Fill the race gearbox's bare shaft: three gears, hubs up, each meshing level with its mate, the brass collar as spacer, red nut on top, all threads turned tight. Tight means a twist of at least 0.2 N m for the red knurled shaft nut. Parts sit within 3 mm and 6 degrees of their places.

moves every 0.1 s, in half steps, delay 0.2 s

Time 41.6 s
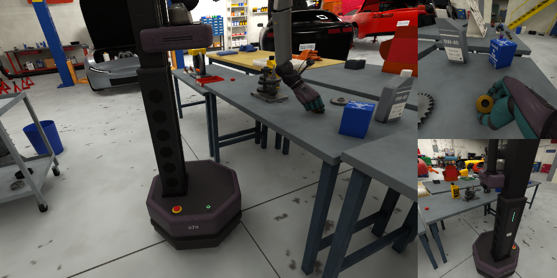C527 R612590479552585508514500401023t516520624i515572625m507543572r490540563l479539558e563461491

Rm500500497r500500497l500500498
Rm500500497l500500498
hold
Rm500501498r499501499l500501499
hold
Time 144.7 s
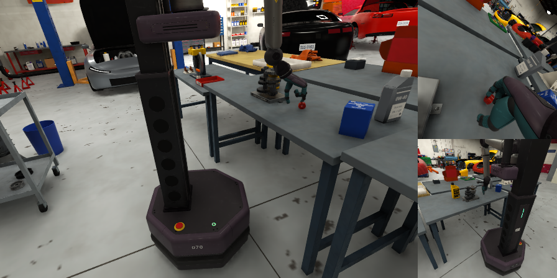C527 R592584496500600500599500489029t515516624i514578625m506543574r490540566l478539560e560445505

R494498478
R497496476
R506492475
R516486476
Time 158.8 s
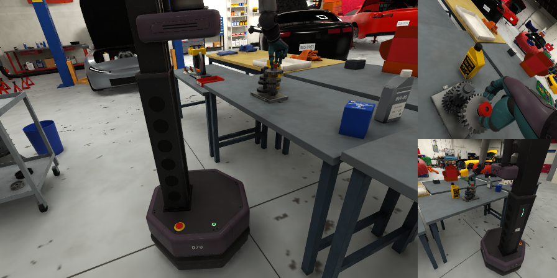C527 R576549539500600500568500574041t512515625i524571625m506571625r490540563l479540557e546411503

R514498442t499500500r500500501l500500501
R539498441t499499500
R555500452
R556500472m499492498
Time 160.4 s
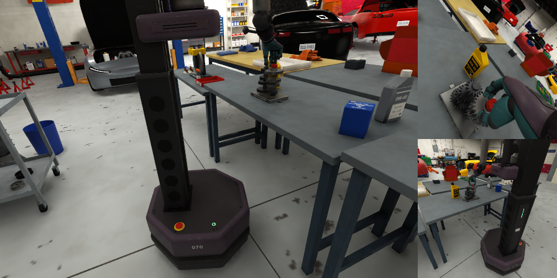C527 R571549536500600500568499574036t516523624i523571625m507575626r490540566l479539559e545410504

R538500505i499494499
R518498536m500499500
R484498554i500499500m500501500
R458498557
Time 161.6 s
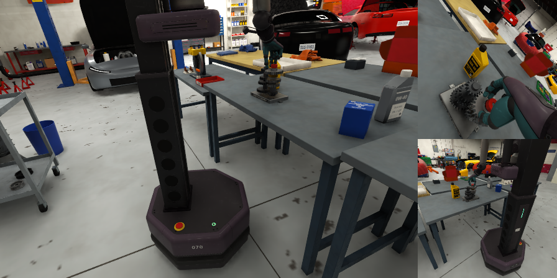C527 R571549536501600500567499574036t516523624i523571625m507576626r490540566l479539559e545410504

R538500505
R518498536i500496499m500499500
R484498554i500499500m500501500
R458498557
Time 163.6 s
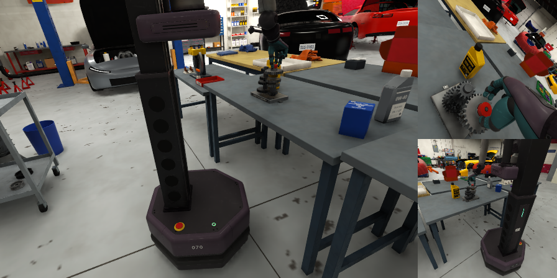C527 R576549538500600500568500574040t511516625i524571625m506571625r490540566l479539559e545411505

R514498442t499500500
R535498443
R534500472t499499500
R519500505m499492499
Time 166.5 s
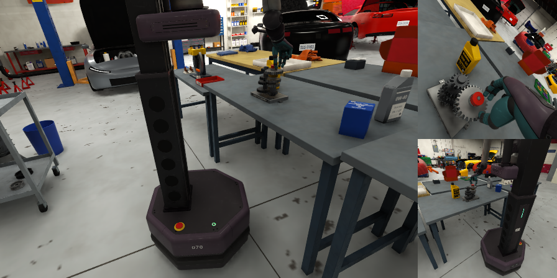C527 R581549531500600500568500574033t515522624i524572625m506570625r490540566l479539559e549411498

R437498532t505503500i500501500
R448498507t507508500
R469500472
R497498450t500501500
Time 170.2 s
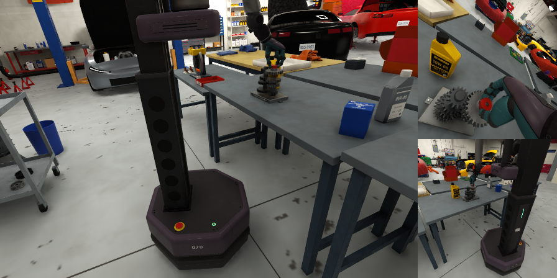C527 R576549535500600500598500520021t515528624i524563625m506566625r490542556l478542551e526413527

R498498497500536500500
R497498495500536500500
R495498496500534500500
R496498498500524500500
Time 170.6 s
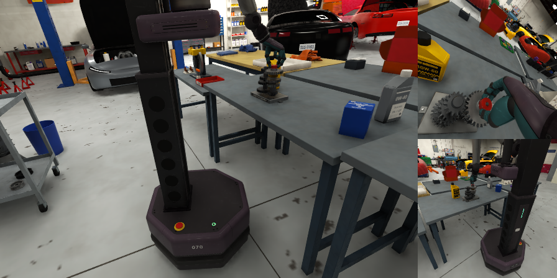C527 R576549535500600500600500499021t515528624i524563625m506566625r490542556l478542551e515416535

R496498498500514500500
hold
Rm500479490r500501500
hold
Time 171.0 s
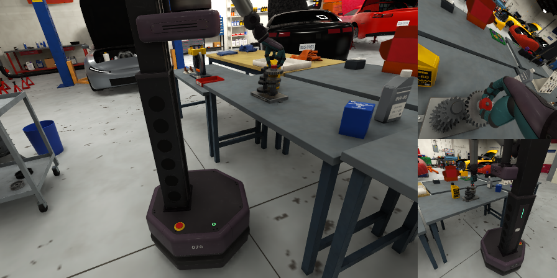C527 R576549535500600500599500484021t514529624i524563625m506566625r490542556l478542551e502422544

hold
Rt503521494i498489497m499489496
Rt499500500i499500500m499500500r500499500
Rt500498500i500502500m499502500
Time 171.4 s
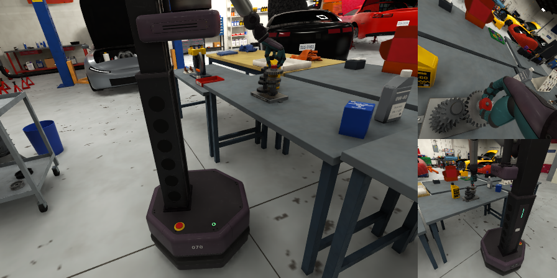C527 R576549535500600500599500483022t514528624i525563625m507567625r490543556l478542551e501423545

Rt500496500i500504500m500504500
Rt500491499i500509499m500508499r500499502l500499501
Rt501492500i499509499m500509499r500499504l501497503
Rt501496500m500503500l501498505
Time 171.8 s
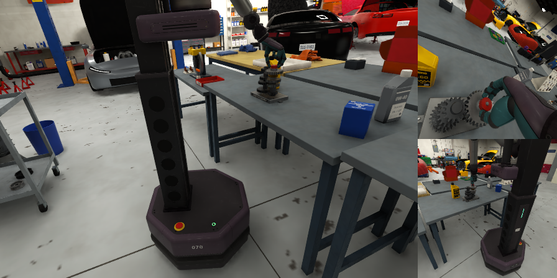C527 R576549535500600500599500483029t514525624i525568626m506571626r490542556l478542551e501423545

Ri499501500m500499500r500499506l500499503
Rr500499505l500500502
Rr500499505l500500502
Rr500500502
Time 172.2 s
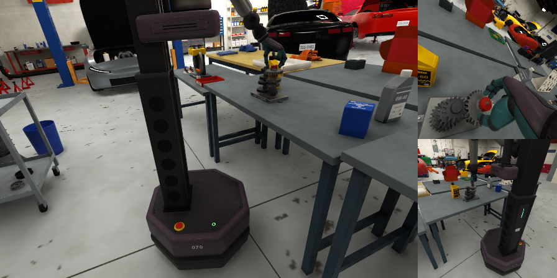C527 R576549535500600500599500483041t515519624i524575625m506575625r490540562l478539555e501423544

Rr500500501l500500502
Rr500500501
Rl500500502
hold
Rl501500501
R498498497500498500500
R498498497500492500500
R500498496500482500500
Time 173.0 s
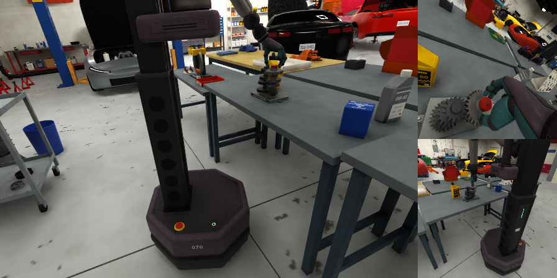C527 R576549535500600500599500483040t515519624i524574625m506575625r490540566l478539559e501423545

R500500496500470500500
R501500497500460500500
R500498500500454500500
R498496501502452499500
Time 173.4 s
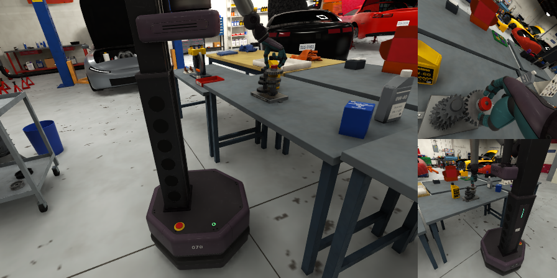C527 R576549535500600500600500491040t515519624i524574625m506575625r490540566l479539559e509418539

R498496501502450499500
R497498499502450499500
R499498498500450500500
R499498498500450500500
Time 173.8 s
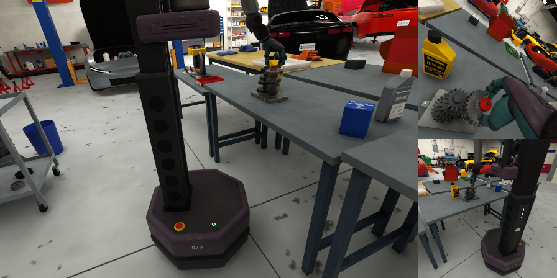C527 R576549535500600500598500518040t515519624i524574625m506575625r490540566l479539559e525413527

R499498498500450500500
R498498497500450500500
R498498497500450500500
R498498497500452500500
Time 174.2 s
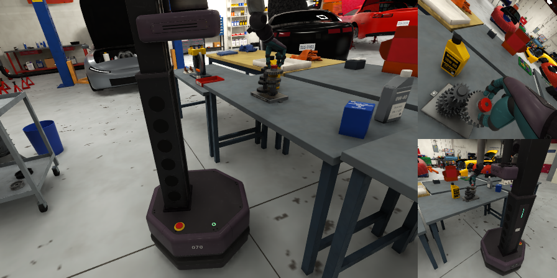C527 R576549535500600499589500545040t515519624i524574625m506575625r490540566l479539559e536411517

R499498498502458499500e539502445
R499498498503468501500
hold
R499498498500492500500
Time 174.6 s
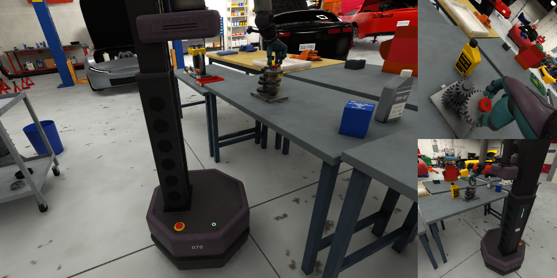C527 R576549535501600499574500568040t515519624i524574625m506575625r490540566l479539559e544411506

hold
hold
hold
hold
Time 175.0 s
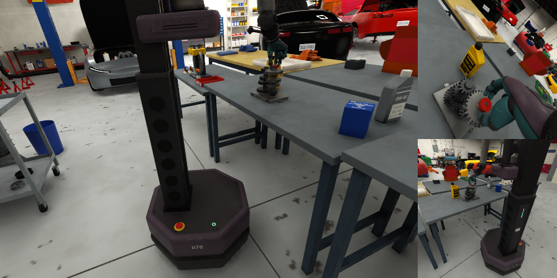C527 R576549535501600500568500573040t515519624i524574625m506575625r490540566l479539559e546411503

R498498497501504502500t500504500i500496500m500496500
R499498498501506502500
R499500498500508500500t500504500i500496500m500496500
R497500499500508500500t500504500i500496500m500496500
R497500499500508500500m500496500
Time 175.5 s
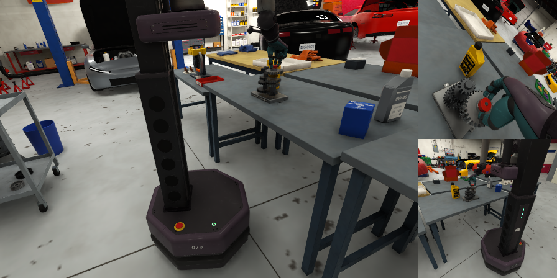C527 R576549535500600500569500572035t515522624i524571625m506572625r490540566l479539559e546411503

R496498498500506500500t500503500i500496500m500496500
R499498498500508500500t500504500i500496500m500496500
R499498498500510500500t500499500m500501500
R499498498500516500500t500506499m500497499
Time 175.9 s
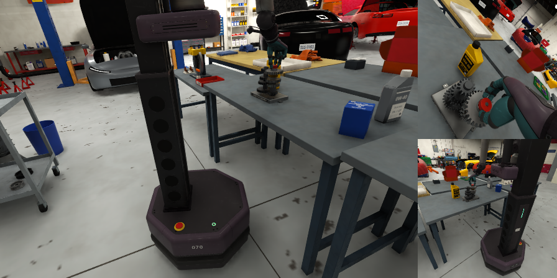C527 R576549535500600500572500569028t515525624i524567625m506568625r490540566l479539559e544411505

R498498497502520499500t502522493i499491497m500489496r500500497l500500498
R498498497502524499500t504536486i498484495m499482493
R499498498500528500500t504528490i498487496m499486494r500500497l501500497
R499498498500532500500t504531488i497485495m500484493r500500497
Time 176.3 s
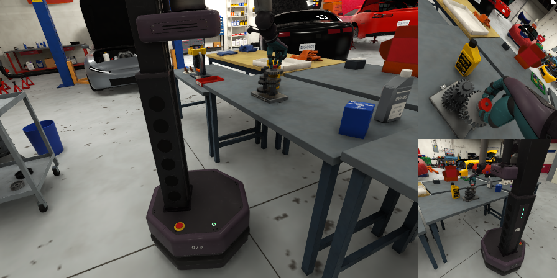C527 R576549535500600500577500564024t515527624i524565625m506567625r490540566l479539559e542411508

R499498498500534500500t506534486i497483494m500483493r500500497l501501498
R499498498499536498500t507538483i497482493m500481491r500500497l500500498
R499498498499536498500t508539482i497482493m499480491r500500497l500500498
R499498498500538500500i496482493l500500498
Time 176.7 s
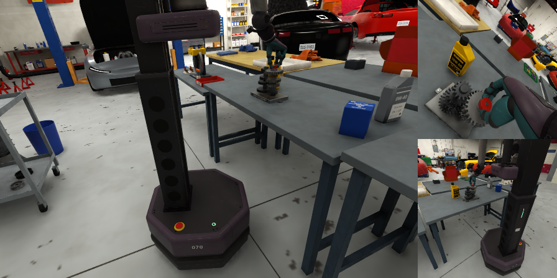C527 R576549535500600500587500550022t513528624i524564625m506566625r490540562l479539556e538411514

R499496498500536500500r500501497l500501498
R499496498500530500500
R499498498500522500500
R499498498500516500500t511539482r499501499l500501499
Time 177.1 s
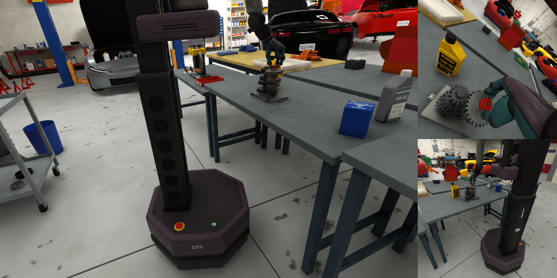C527 R576549535500600500595500531022t512528624i525563625m507566625r491540559l479540553e531412522

R498498497500514500500
R498498497500514500500
R498498497500514500500t512539482i496482493r500501499l500501499
R498498497500514500500
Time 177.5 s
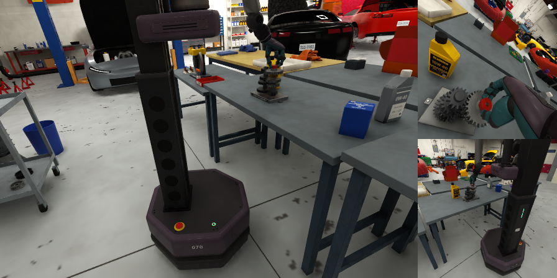C527 R576549535500600500598500520021t511528624i525563625m507566625r490541557l479541552e526412526

R498498497500512500500
R498498497500512500500t513539481r500501499
R498498497500514500500
R498498497500514500500
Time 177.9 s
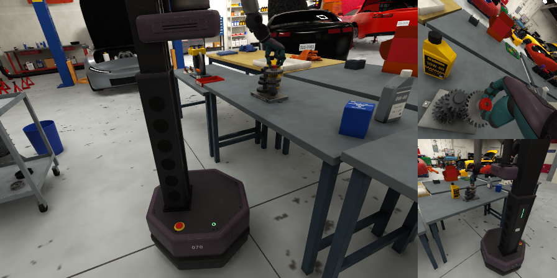C527 R576549535500600500599500513022t512528624i524563625m507566625r490542556l478542551e523413529

R498498497500514500500
R498498497500514500500
R498498497500514500500
R498498497500514500500t514539481i497481492m499479490
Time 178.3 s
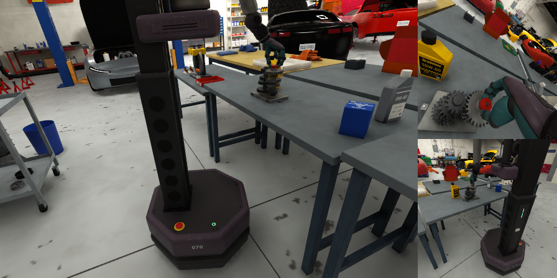C527 R576549535500600500600500507022t512528624i524564625m507566625r490543555l478542551e520414532

R498498497500514500500
R498498497500514500500
R497498499500514500500
R496498498500514500500
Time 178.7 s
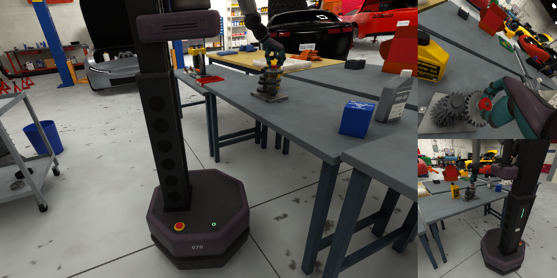C527 R576549535500600500600500500022t513528624i525563625m508566625r490543555l478542551e516415535

R496498498500514500500
R496498498500514500500t515539481m497478490
R499498498500500500500
hold
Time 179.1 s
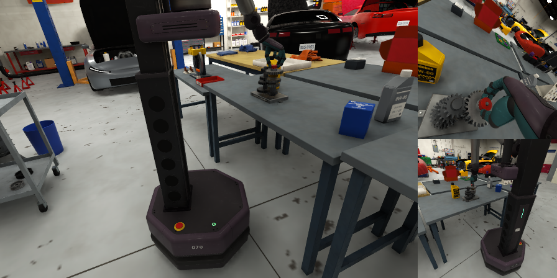C527 R576549535500600500600500493022t512529624i525563625m508567625r490543555l478542551e511417538

hold
hold
Rt515539480i495480492m500480490
Rt515538482i495481492m500480491
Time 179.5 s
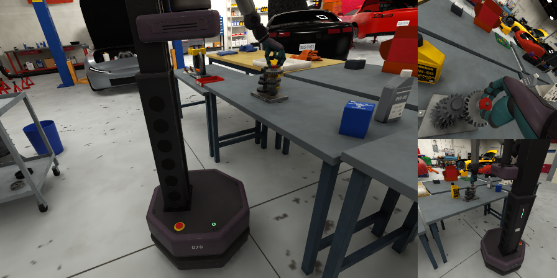C527 R576549535500600500600500494021t514529624i525563625m505566625r490543555l478542551e512417538

Rt508519494i498491497m501490496
R498496497t499500500i501500500m501500500
R498494497t500498500i502502500m500502500
R498492497t500496500i501504500m499504500
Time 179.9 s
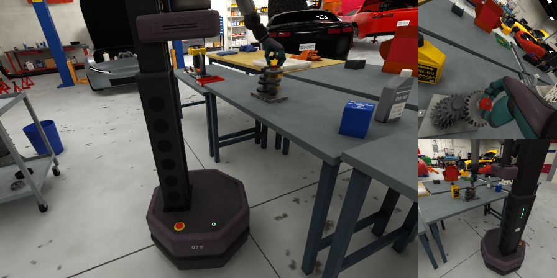C527 R576549535500600500600500494022t514528624i524564625m504566625r490543555l478542551e512417538

R498482497t501489500i500512500m500511500r500499502l500499502
R496466498t502485500i499515500m501514500r500499504l500499503
R493440497t501490500i498510500m502509500r500498507l501498506
R489414493t501496500m501503500l500499503
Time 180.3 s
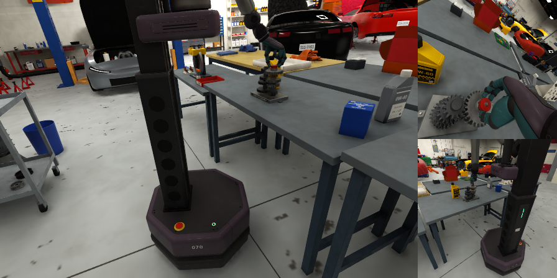C527 R576548535500600500600500493033t513523624i526570625m504572625r490542556l478542551e511417538

R482398486
R472394477r500500502l500500502
R469406477r500500502
R471426480r500500502
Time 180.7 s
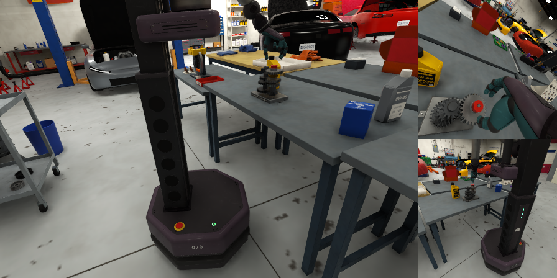C527 R575536534500600500600500493052t515513624i524580625m506581625r490540563l478540556e501409536

R480452487r500500502l500500501
R489474490l500500501
hold
hold
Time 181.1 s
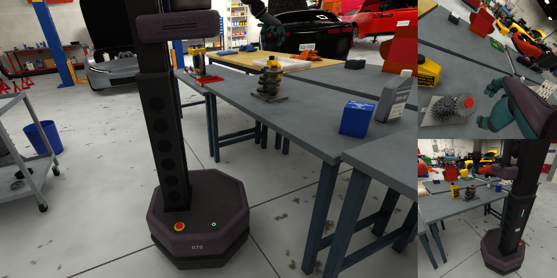C527 R570523531500600500600500493052t515513624i524580625m506581625r490540565l478540558e488402532

R499500498l501499501
hold
hold
hold
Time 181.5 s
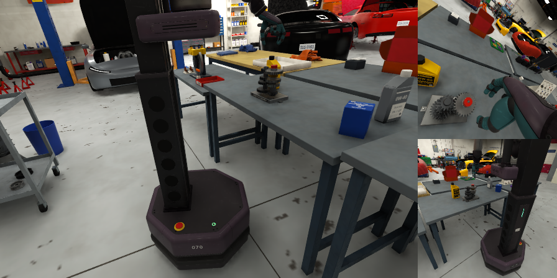C527 R570522531500600500600500493052t515513624i524580625m506581625r490540566l479539559e486401532

hold
hold
hold
hold
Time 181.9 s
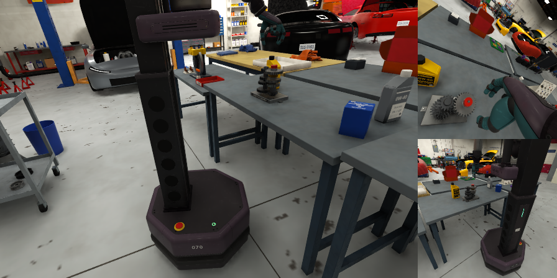C527 R570522531500600500600500493052t515513624i524580625m506581625r490540566l479539559e486402532

hold
hold
hold
hold
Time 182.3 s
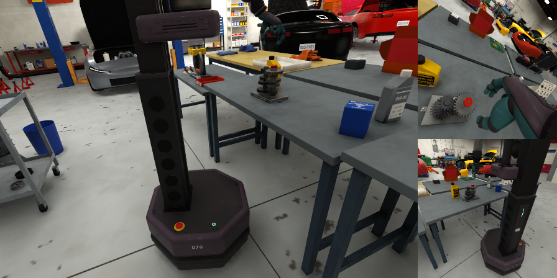C527 R570522531500600500600500493052t515513624i524580625m506581625r490540566l479539559e486402532

done
